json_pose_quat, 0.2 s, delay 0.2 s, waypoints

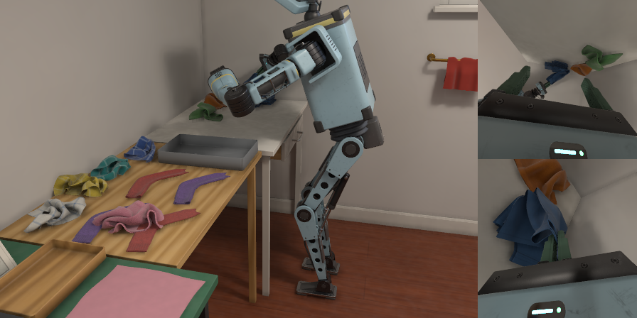R 472 -549 956, 71 -19 -68, 53 -49 69, 5. L 446 18 973, 2 -81 -59, 100 2 1, 101. Base. Camera -235 2115 1489, 28 -89 -36, -96 -29 -2
{"right": {"position": [0.472, -0.549, 0.956], "rotation": [0.271, 0.812, 0.424, 0.297], "gripper": 0.005}, "left": {"position": [0.446, 0.018, 0.973], "rotation": [0.326, 0.625, 0.635, -0.317], "gripper": 0.101}, "base": [0.000, 0.000, 0.000]}

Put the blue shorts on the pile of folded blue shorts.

{"right": {"position": [0.456, -0.548, 0.941], "rotation": [0.271, 0.812, 0.423, 0.298], "gripper": 0.000}, "left": {"rotation": [0.329, 0.619, 0.640, -0.314]}}
